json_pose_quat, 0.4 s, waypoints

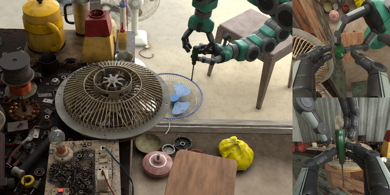R 686 -110 184, 70 70 15, 71 -71 -1, 17, tips 0 -17 145, 12 16 146, -12 17 146. L 690 -100 223, 3 1 -100, -100 -3 -3, 42, tips 0 30 146, 12 -29 147, -12 -29 147. Camera 435 1195 1163, 24 -70 -67, -94 -35 3
{"right": {"position": [0.686, -0.110, 0.184], "rotation": [0.293, -0.604, -0.246, -0.699], "gripper": 0.017, "thumb": [0.000, -0.017, 0.145], "index": [0.012, 0.016, 0.146], "middle": [-0.012, 0.017, 0.146]}, "left": {"position": [0.690, -0.100, 0.223], "rotation": [0.015, -0.716, 0.698, -0.010], "gripper": 0.042, "thumb": [0.000, 0.030, 0.146], "index": [0.012, -0.029, 0.147], "middle": [-0.012, -0.029, 0.147]}}

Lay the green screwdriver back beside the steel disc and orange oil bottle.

{"right": {"position": [0.685, -0.111, 0.184], "gripper": 0.002, "thumb": [0.000, -0.002, 0.138], "index": [0.012, 0.004, 0.142], "middle": [-0.012, 0.005, 0.142]}, "left": {"position": [0.692, -0.097, 0.248], "rotation": [0.016, -0.722, 0.691, -0.016], "gripper": 0.092, "thumb": [0.000, 0.057, 0.146], "index": [0.012, -0.056, 0.147], "middle": [-0.012, -0.056, 0.147]}}
